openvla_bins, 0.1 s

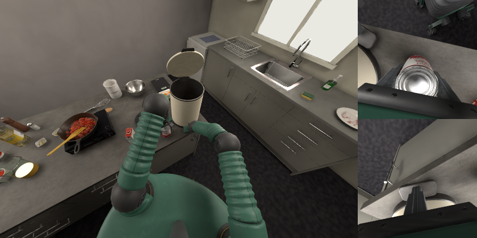R 85 95 1011, -7 19 98, -99 14 -9, 0. L -104 92 956, 0 58 81, -87 40 -29, 74. Base. Head 23 54. Camera 1808, 0 -58 -81

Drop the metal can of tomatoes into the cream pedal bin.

128 128 128 128 128 128 0 128 120 117 128 128 128 149 128 128 128 128 128
